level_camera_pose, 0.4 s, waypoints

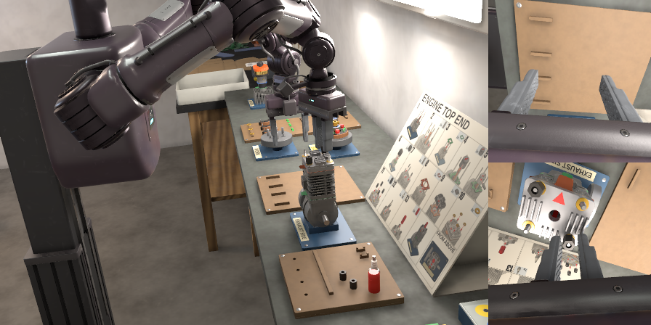R 131 441 1151, 0 100 0, -50 0 87, 17. L 69 501 1372, 0 100 0, 100 0 9, 69. Base. Camera 630, -4 38 93, 99 11 0
R533610538500600500450500587017 L517625593500600500600500509069 B500500500

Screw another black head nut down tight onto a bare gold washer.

R533604530500600500430500572022
